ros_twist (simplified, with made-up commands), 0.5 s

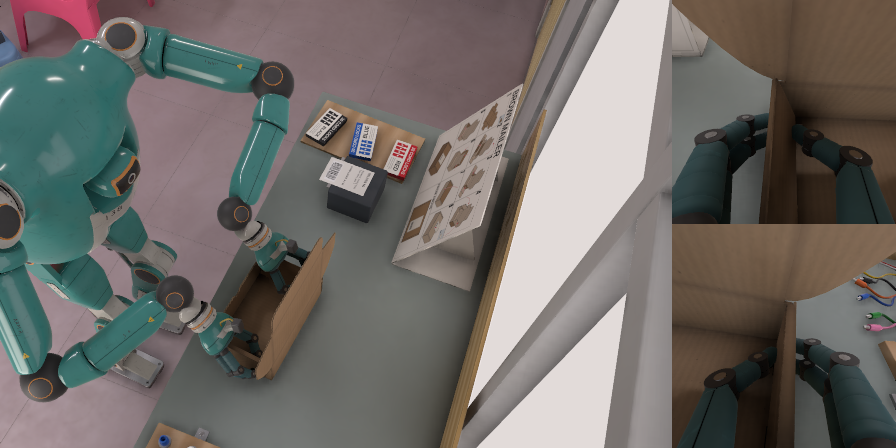R 560 -216 31, 77 -13 -63, 1 -98 22, 4, tips 0 -14 146, 12 10 145, -12 5 144. L 581 2 33, 72 -7 -69, -10 -100 0, 17, tips 0 15 142, 12 -19 144, -12 -19 144. Base. Camera 813 -632 1358, -14 52 -84, 93 36 6

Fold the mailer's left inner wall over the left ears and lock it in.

right_twist: {linear: {x: 0.000, y: 0.000, z: 0.000}, angular: {x: 0.00, y: 0.00, z: 0.00}}
right_gripper: {position: 0.000}
right_thumb: {thumb_x: 0.000, thumb_y: 0.000, thumb_z: 0.000}
right_index: {index_x: 0.000, index_y: 0.000, index_z: 0.000}
right_middle: {middle_x: 0.000, middle_y: 0.000, middle_z: 0.000}
left_twist: {linear: {x: 0.002, y: 0.015, z: 0.003}, angular: {x: -0.21, y: 0.02, z: 0.01}}
left_gripper: {position: 0.001}
left_thumb: {thumb_x: 0.000, thumb_y: -0.008, thumb_z: -0.002}
left_index: {index_x: 0.000, index_y: -0.002, index_z: 0.004}
left_middle: {middle_x: 0.000, middle_y: 0.001, middle_z: 0.002}
cmd_vel: {linear: {x: 0.000, y: 0.000}, angular: {z: 0.000}}
